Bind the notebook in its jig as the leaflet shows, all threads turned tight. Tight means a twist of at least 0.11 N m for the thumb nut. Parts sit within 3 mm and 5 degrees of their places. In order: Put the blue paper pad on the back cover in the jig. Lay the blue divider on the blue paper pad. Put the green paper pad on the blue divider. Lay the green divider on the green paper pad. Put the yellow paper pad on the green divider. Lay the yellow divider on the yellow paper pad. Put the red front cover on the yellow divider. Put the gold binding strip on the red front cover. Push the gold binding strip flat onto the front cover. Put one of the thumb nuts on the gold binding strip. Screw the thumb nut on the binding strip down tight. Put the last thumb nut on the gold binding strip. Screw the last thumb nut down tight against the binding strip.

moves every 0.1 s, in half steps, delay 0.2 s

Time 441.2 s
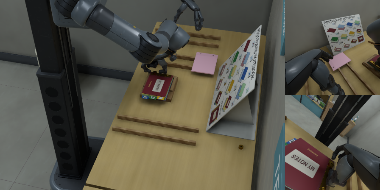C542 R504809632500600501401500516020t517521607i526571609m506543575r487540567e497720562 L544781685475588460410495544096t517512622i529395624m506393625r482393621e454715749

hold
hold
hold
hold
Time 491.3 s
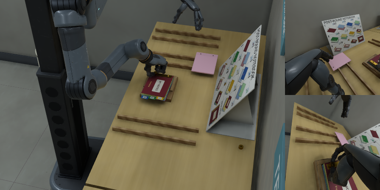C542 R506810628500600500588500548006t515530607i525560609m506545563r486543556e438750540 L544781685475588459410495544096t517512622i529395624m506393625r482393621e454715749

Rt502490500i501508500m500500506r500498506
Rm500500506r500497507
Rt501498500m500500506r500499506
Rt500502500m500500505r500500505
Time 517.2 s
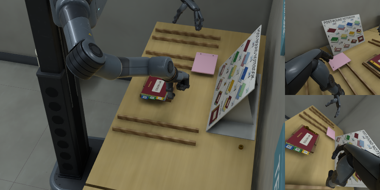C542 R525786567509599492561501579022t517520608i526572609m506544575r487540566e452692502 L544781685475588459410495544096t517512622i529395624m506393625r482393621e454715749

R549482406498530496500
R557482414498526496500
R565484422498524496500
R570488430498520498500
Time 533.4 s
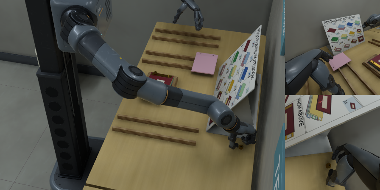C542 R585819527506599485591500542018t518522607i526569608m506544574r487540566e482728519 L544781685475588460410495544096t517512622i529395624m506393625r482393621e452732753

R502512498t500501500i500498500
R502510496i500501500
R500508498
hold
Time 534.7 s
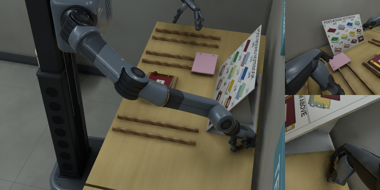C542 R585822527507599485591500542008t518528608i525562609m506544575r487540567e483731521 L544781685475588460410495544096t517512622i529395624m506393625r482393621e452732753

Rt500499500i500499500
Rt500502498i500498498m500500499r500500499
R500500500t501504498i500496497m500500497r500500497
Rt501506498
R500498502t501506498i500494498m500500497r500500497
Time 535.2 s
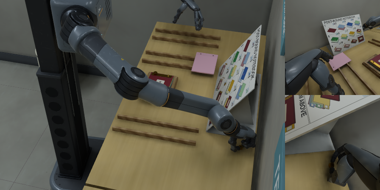C542 R585822527507599485591500542007t517528608i525559609m506544574r487540567e483731521 L544781685475588460410495544096t517512622i529395624m506393625r482393621e452732753

R500494502m500500497r500500497
R500488500m500500497r500500497
R500482500t501506499i500493497m500500497r500500497
R498478502m500500497r500500497
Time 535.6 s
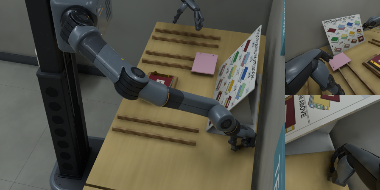C542 R585822527507599485591500542005t517530607i525558609m506544571r487540563e483730521 L544781685475588460410495544096t517512622i529395624m506393625r482393621e452732753

R496468504
R496462506t501506498m500500497r500501497e491472484
R496466508e496472488
R496476506
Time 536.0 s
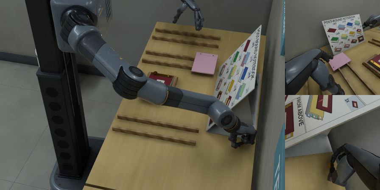C542 R585817528507599485591500542005t517530608i525558609m506544567r487541559e482727519 L544781685475588460410495544096t517512622i529395624m506393625r482393621e452732753

R498486502m500501498r500501499
hold
hold
hold
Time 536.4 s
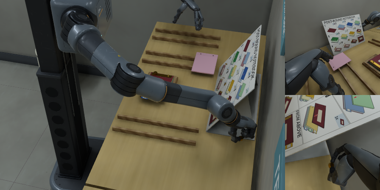C542 R584811529507599485591500542005t517530608i525558609m506544565r487542557e481723517 L544781685475588460410495544096t517512622i529395624m506393625r482393621e452732753

hold
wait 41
R488498494
R472498487
R453498482
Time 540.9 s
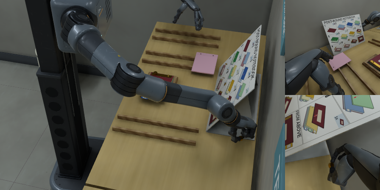C542 R584811529507599485591500542005t517530608i525558609m506545563r486542557e481723517 L544781685475588460410495544096t517512622i529395624m506393625r482393621e452732753

R441498482502500500500i500493495r500501500
R429496486506496502500
R424492497508492506500
R418490507510490508500
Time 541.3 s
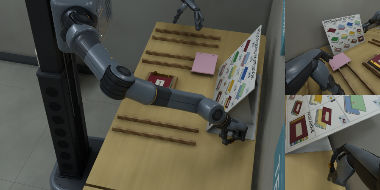C542 R571810525507599486590500543005t517530608i525558609m506545563r486543557e470719509 L544781685475588460410495544096t517512622i529395624m506393625r482393621e452732753

R414488515512490508500
R417488517514490508500
R421490517514488508500
R440492514510490506500
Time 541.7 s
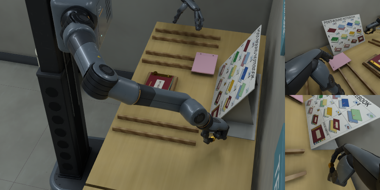C542 R555808527503600493587500548005t517530608i525558609m506545563r486543557e460714504 L544781685475588459410495544096t517512622i529395624m506393625r482393621e452732753

R462494509506494504500
R482498507504498504500t502505499i500494497
Rt502503499i500496497
Rt501502499i500496498m500500502r500499501
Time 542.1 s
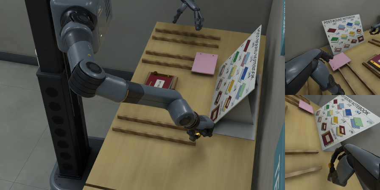C542 R543806530500600500585500553005t517530608i525558609m506545563r486543557e451709502 L544781685475588460410495544096t517512622i529395624m506393625r482393621e452732753

Rm500499503r500499502
Rr500499503
Rm500499502
hold
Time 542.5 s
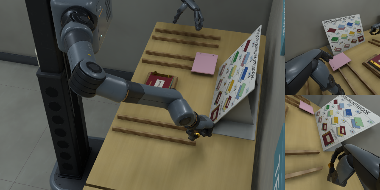C542 R543806530500600500585500553006t518529608i525558609m506544566r487542558e451709502 L544781685475588460410495544096t517512622i529395624m506393625r482393621e452732753

hold
R500496500e506490502
R500490500e504484502 L500502500e500492500
R500484500e500484500 Le502488500
R498480500e500480500 Le502484498
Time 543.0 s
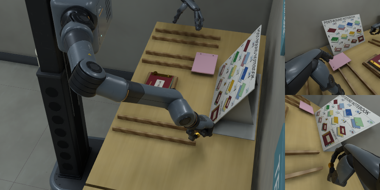C542 R543806530500600501585500553005t518529608i525558609m506544567r487542560e452708502 L544781685475588460410495544096t517512622i529395624m506393625r482393621e452732753

R500474500e500474500 Le500482498
R500470500e500468500 Le502478498
R500466500e500466500 Le502478496
R500462500e500462500 Le502476496
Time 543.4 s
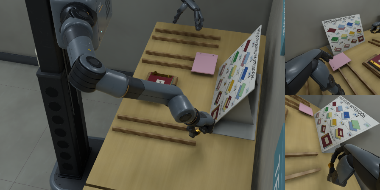C542 R543801530500600500585500553005t518529608i525558609m506544567r487542560e452704502 L544781685475588460410495544096t517512622i529395624m506393625r482393621e453729753

R498460500e500462500 Le502476496
R500460500e498462500 L498502500e502478496
R500458500e498462500 Le502480494
R500460500e500460500 Le502480494
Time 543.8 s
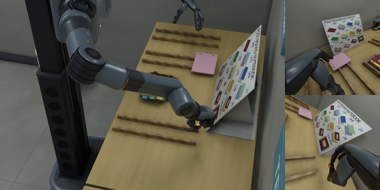C542 R543793530500600500585500553005t518529608i525558609m506544567r487542560e451695502 L544781685475588459410495544096t517512622i529395624m506393625r482393621e453724752

R500462500e500462500 Le502478494
R500464500e500464500 L500500500e502478494
R500468500e502464500 Le502480492
R500472500e502468500 Le502482492
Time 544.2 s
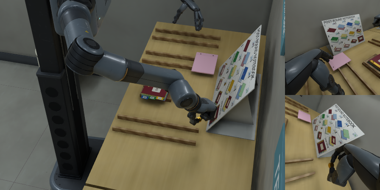C542 R543784530500600500585500553005t518529608i525558609m506544567r487542560e451687502 L544781685475588459410495544096t517512622i529395624m506393625r482393621e454719751

R500476500e502474500 L498498500e500486494
R500484500e500482500 Le500490498
R500488500e500490500
hold
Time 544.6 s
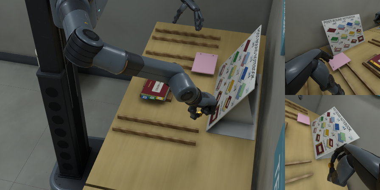C542 R543777530500600501585500553005t518529608i525558609m506544567r487542560e452680502 L544781685475588459410495544096t517512622i529395624m506393625r482393621e454715749

hold
hold
hold
hold
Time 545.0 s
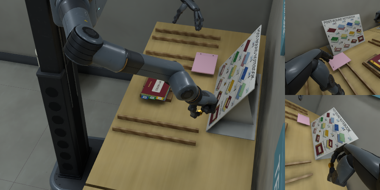C542 R543776530500600501585500553005t518529608i525558609m506544567r487542560e452679502 L544781685475588459410495544096t517512622i529395624m506393625r482393621e454714749

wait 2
R496502514500492500500
R493506530500484500500
R490510548500476500500
R488512564500468500500
R487514573500462500500
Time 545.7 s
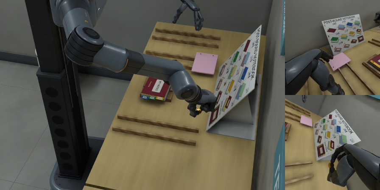C542 R542777534500600500580500560005t518529608i525558609m506544567r487542560e453680502 L544781685475588460410495544096t517512622i529395624m506393625r482393621e454714749

R487516575500462500500
R487516575500462500500e530516509
R487516573500462500500
R487514573500462500500
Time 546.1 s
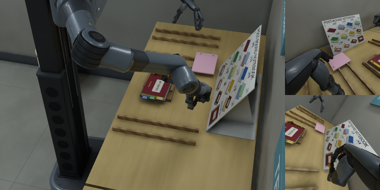C542 R539780550500600500560500580005t518529608i525558609m506544567r487542560e459684504 L544781685475588460410495544096t517512622i529395624m506393625r482393621e454714749

R485514575500464500500 L500500500
R485516575500464500500
R487516573500462500500
R487514573500462502500e543520525
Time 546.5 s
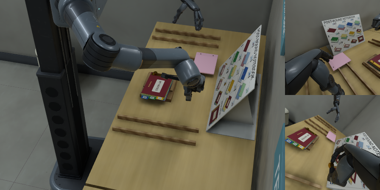C542 R536784566500600500535500594005t518529608i525558609m506544567r487542560e466690507 L544781685475588460410495544096t517512622i529395624m506393625r482393621e454714749

R487514573500464502500e545520528
R487514573500464500500e545524532
R487514575500462500500
R487514575500462500500
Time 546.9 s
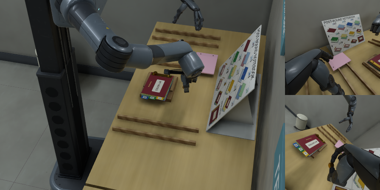C542 R533787580499600501510499600005t518529608i525558609m506544567r487542560e473694511 L544781685475588460410495544096t517512622i529395624m506393625r482393621e454714749

R485516575500462500500t500504499
R485516573500464500500
R487514573500464500500e544520552
R487514573498462498500m500501499r500500499e546518558
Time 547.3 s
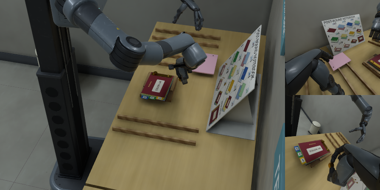C542 R530790597499600501481499598005t517529608i525558609m506544567r487542560e483700520 L544781685475588460410495544096t517512622i529395624m506393625r482393621e454714749

R487516573498464498500e540522561
R486522567500474500500t501505498i499495497m500501498r500500498e532526559
R490524556500482500500t501506498i499494497m500500498e524522551
R490528548500490500500m500500498r500501498e516522543
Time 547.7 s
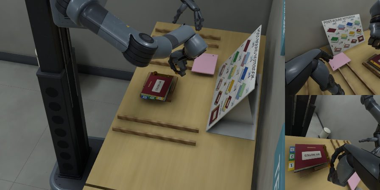C542 R527794615500600500452500588006t517529608i525558609m506545566r487542559e494706536 L544781685475588459410495544096t517512622i529395624m506393625r482393621e454714749

R491530540500496500500t501504499i500495497e509522538
R493528532t501503500i500497498m500500501r500500501e505520530
R495524526m500500502e503516524
R496514514t501503499r500499502
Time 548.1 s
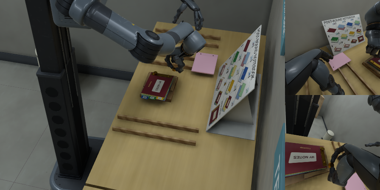C542 R525801625499600500446500584005t517530608i525558609m506545564r486543557e496711545 L544781685475588460410495544096t517512622i529395624m506393625r482393621e454714749

Rm500500502r500499502
Rt501504498
hold
hold
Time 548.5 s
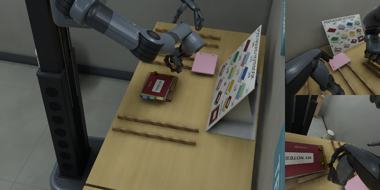C542 R524803628499600500446500584004t517530608i525557608m506545566r487542559e496712547 L544781685475588459410495544096t517512622i529395624m506393625r482393621e454714749

hold
Ri500496499
Rt500503499
hold
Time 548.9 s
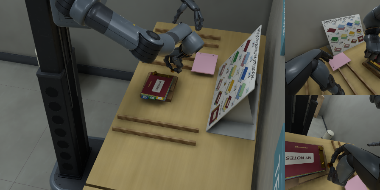C542 R524803628499600500446499584004t517531608i525558608m506545567r487541560e496712546 L544781685475588459410495544096t517512622i529395624m506393625r482393621e454714749

Rt500504498r500500499
Rm500500499
hold
Rr500501499
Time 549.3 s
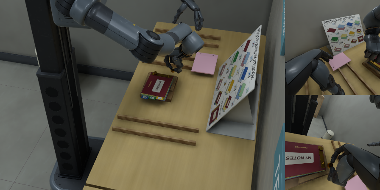C542 R524803628499600500446499584004t517530608i525557609m506545567r487541560e496712546 L544781685475588459410495544096t517512622i529395624m506393625r482393621e454714749

Rm500500499
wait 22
Rt501504499i499496498
hold
hold
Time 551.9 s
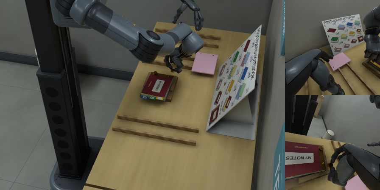C542 R524803628499600500446499584004t517530608i525557609m506545565r487542558e496712546 L544781685475588459410495544096t517512622i529395624m506393625r482393621e454714749

hold
hold
hold
hold
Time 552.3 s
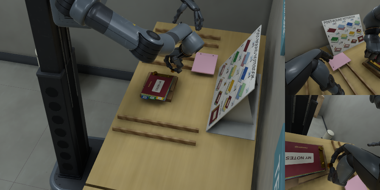C542 R524803628499600500446499584004t517530608i525557609m506545565r487542558e496712546 L544781685475588459410495544096t517512622i529395624m506393625r482393621e454714749

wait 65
R494502500500498490500
R488504498501498482500
R484504495501500478500
R482504495501500476500
R482504497501500474500
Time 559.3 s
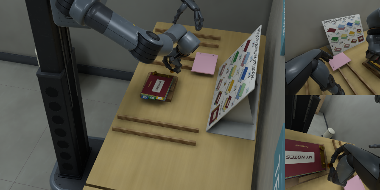C542 R523804628511599500446505584004t517530608i525557609m506545565r487542558e495711542 L544781685475588459410495544096t517512622i529395624m506393625r482393621e454714749

R482506497501500474500
R486508498501500482500
R492512500502500492500
hold
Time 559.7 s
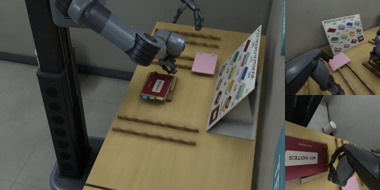C542 R520805627527596501448513584004t517530608i525557609m506545565r487542558e493709538 L544781685475588459410495544096t517512622i529395624m506393625r482393621e454714749

hold
hold
hold
hold
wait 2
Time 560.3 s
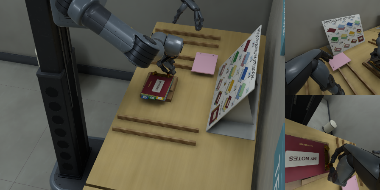C542 R519806627529596502448514584004t517530608i525557609m506545565r487542558e492710537 L544781685475588459410495544096t517512622i529395624m506393625r482393621e454714749

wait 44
R498502500
hold
R498504500
hold
R500504498
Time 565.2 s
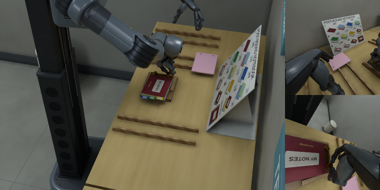C542 R519806627529596502448514584004t517530608i525557609m506545565r487542558e492710537 L544781685475588459410495544096t517512622i529395624m506393625r482393621e454714749

R500506498
R500506500
R500504500
R498504500i500496497
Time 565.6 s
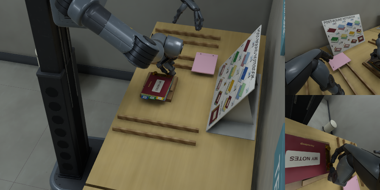C542 R519808627529596502448514584004t517530608i525557609m506545565r487542558e492711537 L544781685475588459410495544096t517512622i529395624m506393625r482393621e454714749

R500504500500500498500
Rt502505498i500495497
Rm500500499r500500499
Rt502506498
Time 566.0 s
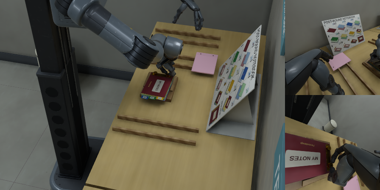C542 R519808627530596502448514584004t517530608i525556608m506545565r487542558e492712537 L544781685475588460410495544096t517512622i529395624m506393625r482393621e454714749

Ri500494497m500500498
Rt502507498r500500499
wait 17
Rt501504498i500496498
Rt500501500i500499500
Rt500499500i500501500
Rt500498500i500502500
R500502500t500497500i500503500
Rt500496500i500503500
Rt500493500i501509500m500499503r500499503
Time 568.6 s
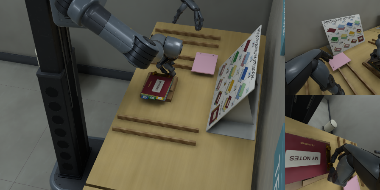C542 R519808627529596502448515584006t517529608i525558608m506545563r486542557e492712537 L544781685475588459410495544096t517512622i529395624m506393625r482393621e454714749

Rt500495500i501509501m500499507r500499505
Rt501498500m500498507r500499505
Rm500500506r500499506
R500500498498490504500m500501505r500499505
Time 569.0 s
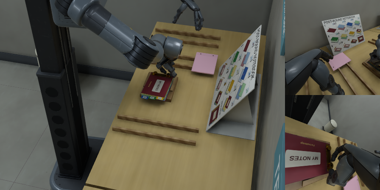C542 R519808627529596502448514584015t517523608i526565609m506544566r487541559e492712537 L544781685475588459410495544096t517512622i529395624m506393625r482393621e454714749

R500502498498470508500i500501500
R502502500496448514500t500501500r500500502
R500500500493430520500m500500501
R498498502489420522500
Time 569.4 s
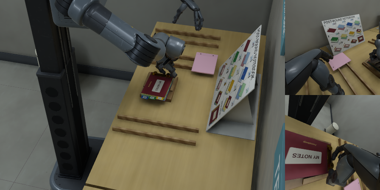C542 R519809627526596504439513578016t518523608i526568609m506544574r487540566e494710540 L544781685475588460410495544096t517512622i529395624m506393625r482393621e454714749

R496500502487418520500
R498502500485420519500e522508605
R500502500482432513500
R500500500484450509500
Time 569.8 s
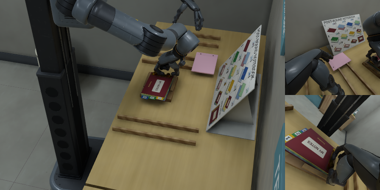C542 R518809627508599508405506531016t518524608i526569609m506544574r487540566e500712556 L544781685475588460410495544096t517512622i529395624m506393625r482393621e454714749

R500500500492474504500
R500500498
hold
hold
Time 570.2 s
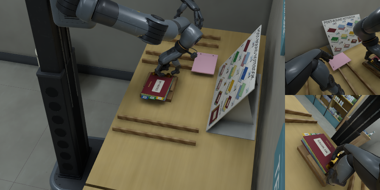C542 R517810627499600501400499493016t518524608i526569609m506544574r487540566e502713572 L544781685475588459410495544096t517512622i529395624m506393625r482393621e454714749

hold
hold
L500500500
hold
